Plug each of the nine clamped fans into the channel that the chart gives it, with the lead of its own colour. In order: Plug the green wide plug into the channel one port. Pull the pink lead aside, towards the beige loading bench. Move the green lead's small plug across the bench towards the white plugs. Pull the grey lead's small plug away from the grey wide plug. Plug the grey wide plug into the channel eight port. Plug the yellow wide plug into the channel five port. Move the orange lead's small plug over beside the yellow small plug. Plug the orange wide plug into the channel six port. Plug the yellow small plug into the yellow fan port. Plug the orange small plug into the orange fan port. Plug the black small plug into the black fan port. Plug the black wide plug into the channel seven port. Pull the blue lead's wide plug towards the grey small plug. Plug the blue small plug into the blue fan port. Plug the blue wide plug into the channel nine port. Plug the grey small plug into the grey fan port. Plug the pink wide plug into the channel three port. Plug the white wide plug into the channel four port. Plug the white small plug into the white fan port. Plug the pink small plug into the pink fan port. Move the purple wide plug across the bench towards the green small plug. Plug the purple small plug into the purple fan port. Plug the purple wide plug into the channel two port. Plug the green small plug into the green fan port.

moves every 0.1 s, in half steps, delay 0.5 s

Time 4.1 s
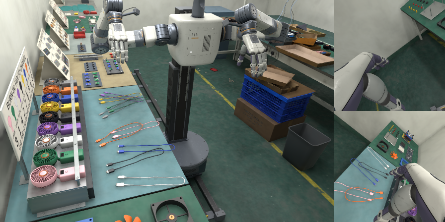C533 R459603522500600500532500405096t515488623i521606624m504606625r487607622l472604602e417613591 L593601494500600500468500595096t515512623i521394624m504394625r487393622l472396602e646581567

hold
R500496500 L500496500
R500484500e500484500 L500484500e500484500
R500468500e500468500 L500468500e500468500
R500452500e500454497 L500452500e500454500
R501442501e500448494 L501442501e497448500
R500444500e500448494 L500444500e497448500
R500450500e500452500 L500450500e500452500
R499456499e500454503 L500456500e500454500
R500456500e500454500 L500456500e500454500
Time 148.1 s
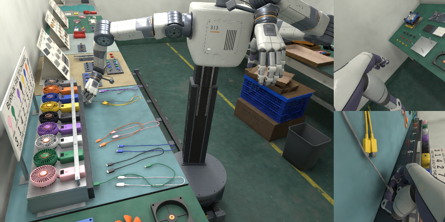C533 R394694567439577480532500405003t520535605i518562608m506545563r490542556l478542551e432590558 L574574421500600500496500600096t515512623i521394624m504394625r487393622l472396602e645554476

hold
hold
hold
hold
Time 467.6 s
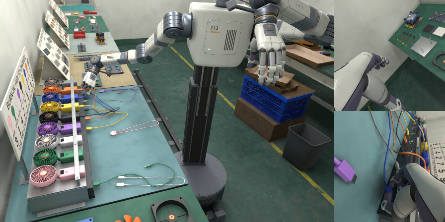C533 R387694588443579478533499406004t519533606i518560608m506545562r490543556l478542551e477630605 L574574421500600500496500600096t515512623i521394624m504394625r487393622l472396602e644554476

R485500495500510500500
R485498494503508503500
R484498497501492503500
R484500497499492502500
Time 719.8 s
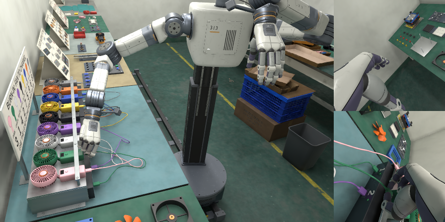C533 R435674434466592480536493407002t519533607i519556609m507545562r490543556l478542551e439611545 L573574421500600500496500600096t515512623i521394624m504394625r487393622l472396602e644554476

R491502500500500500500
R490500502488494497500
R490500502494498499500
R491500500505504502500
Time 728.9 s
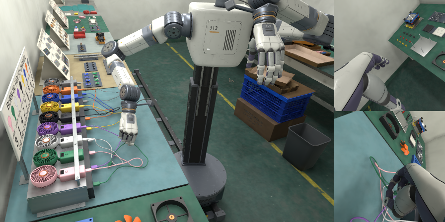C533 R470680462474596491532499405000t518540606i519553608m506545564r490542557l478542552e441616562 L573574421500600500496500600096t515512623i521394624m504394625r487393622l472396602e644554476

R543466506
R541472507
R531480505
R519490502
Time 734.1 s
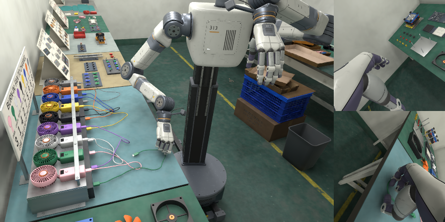C533 R508697470474596491533500405010t518529606i518565608m507543574r490540566l478539559e464642564 L573574421500600500496500600096t515512623i521394624m504394625r487393622l472396602e644554476

R431474479
R448480484499500502500
R469488491
hold
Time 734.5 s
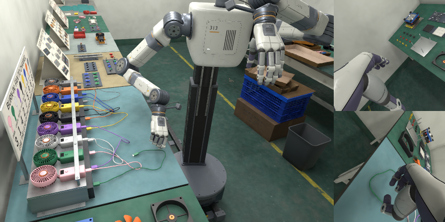C533 R500687467473596490533500405011t518528607i518566608m507544574r490540566l478539559e457636562 L573574421500600500496500600096t515512623i521394624m504394625r487393622l472396602e644554476

R500500500
hold
hold
hold
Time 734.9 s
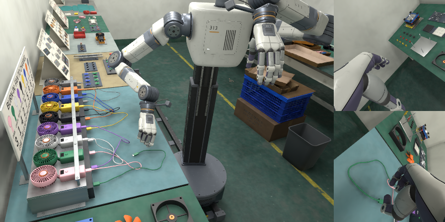C533 R488682463471595490533500405011t518528607i518566608m507544574r490540566l478539559e449627560 L573574421500600500496500600096t515512623i521394624m504394625r487393622l472396602e645554476

hold
hold
hold
R489516500500492500500
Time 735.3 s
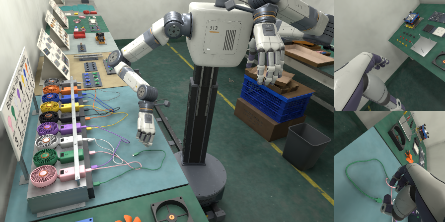C533 R487682463471595490533500405011t518528607i518566608m507544574r490540566l478539559e448626560 L573574421500600500496500600096t515512623i521394624m504394625r487393622l472396602e644554476

R478534499501484498500
R470550500502476496500
R470552498502474496500
R470552498502476496500
R473552497501482498500
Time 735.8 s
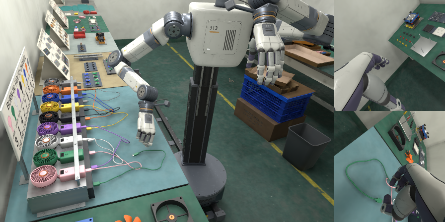C533 R487682463471595490533500405011t518528607i518566608m507544574r490540566l478539559e448627560 L573574421500600500496500600096t515512623i521394624m504394625r487393622l472396602e644554476

R479546498501490498500
R488538497
R496520498
R500508500
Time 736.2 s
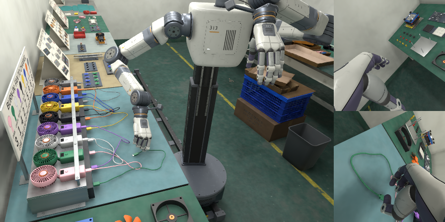C533 R483690463474596487545500411011t518528607i518566608m507544574r490540566l478539559e444621559 L573574421500600500496500600096t515512623i521394624m504394625r487393622l472396602e644554476

R499506502500500500500
hold
Ri499501501
Rt500505500i500496501
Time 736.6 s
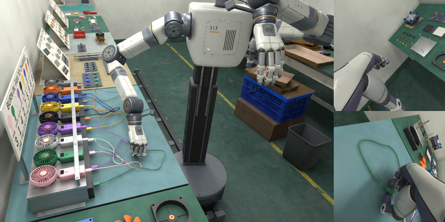C533 R479699462476596486552501415011t518528607i518566608m507544574r490540566l478539559e443619557 L573574421500600500496500600096t515512623i521394624m504394625r487393622l472396602e644554476

R497506501
hold
Rt500502500i500496501
Ri500496501
Rt500498500
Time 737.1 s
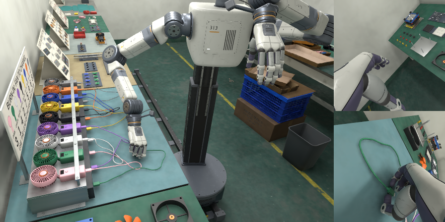C533 R479699462477596485553500415011t517528606i518565607m507544574r490540566l478539559e443619557 L573574421500600500496500600096t515512623i521394624m504394625r487393622l472396602e644554476

Rt500496500i500495500
hold
Ri500495500
Ri500496501
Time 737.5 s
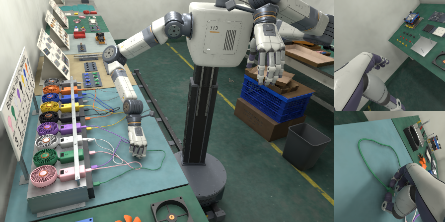C533 R479699462477596485553499415004t517533606i518562607m507544574r490540566l478539559e443619556 L573574421500600500496500600096t515512623i521394624m504394625r487393622l472396602e645554476

Ri500496501
Ri500496500
Ri500495500
hold
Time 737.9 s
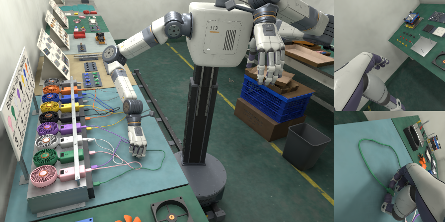C533 R479699462477596485553499415006t517530606i518559607m507544574r490540566l478539559e443619556 L573574421500600500496500600096t515512623i521394624m504394625r487393622l472396602e644554476

Ri500500501
Rt501506498i501496498m500500499r500500499l500500499
Rt501510496i502492495m500500497r500500497l501500497
Rt501512494i502489493
R498506504t500510495m500500497r500500497l501501497
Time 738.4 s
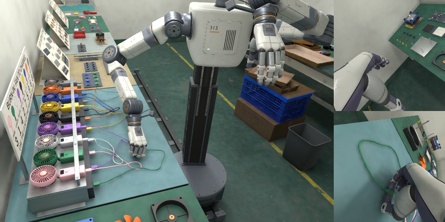C533 R479699462477596485553499415005t517529606i519555608m507544574r490540566l478539559e443619556 L573574421500600500496500600096t515512623i521394624m504394625r487393622l472396602e644554476

R500502504t500511495i501487493m500500497r500500497
R502496505m500500497l500500498
R500488504m500500497r500500497l500500498
R500476500t501509495i503488493m500500497l500500498
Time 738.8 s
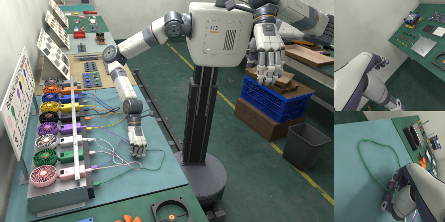C533 R478698462477596485552499415002t518533606i520556608m507544572r490540564l479539557e443619556 L573574421500600500496500600096t515512623i521394624m504394625r487393622l472396602e644554476

R500466500t501505497i502491495m500500497r500501497l500501498
R500468500t501503497i502492495m500500497l500501498
R500480500m500500497r500501498l500501498
Rm500501498
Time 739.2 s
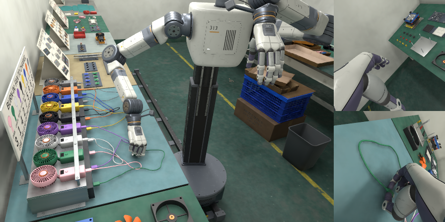C533 R478698462477596485552500415001t518533607i518556609m507544569r490540561l479540555e443619557 L573574421500600500496500600096t515512623i521394624m504394625r487393622l472396602e644554476

Rt499503498r500501499l500501499
hold
R500496500
R492474492497502501500t500504497m500501499r499501499
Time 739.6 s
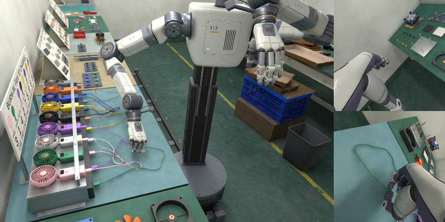C533 R478692462476596485552500415001t519533607i519556609m507544565r490541557l478541552e441615557 L573574421500600500496500600096t515512623i521394624m504394625r487393622l472396602e644554476

R483450484497504501500
R472428475497506501500
R463420469497506503500
R451420463495508502500
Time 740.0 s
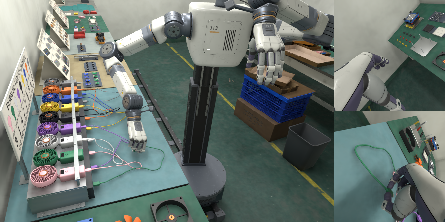C533 R478692462476596486552500415002t518533607i519556608m507545563r490542556l478542551e440615556 L573574421500600500496500600096t515512623i521394624m504394625r487393622l472396602e644554476

R443426460495510502500
R435434459495510502500
R430438454492510503500
R429448454492510503500
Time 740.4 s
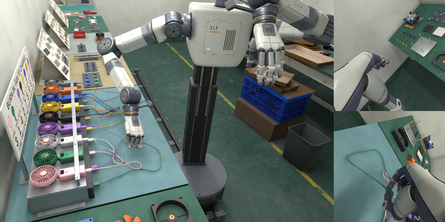C533 R475682459475596485550499413002t518533606i519556608m507546562r490543556l478542551e438609555 L573574421500600500496500600096t515512623i521394624m504394625r487393622l472396602e644554476

R425458452492512503500
R426484450494512504500
R428518451495510502500
R434550456495508502500t499504497i501491494
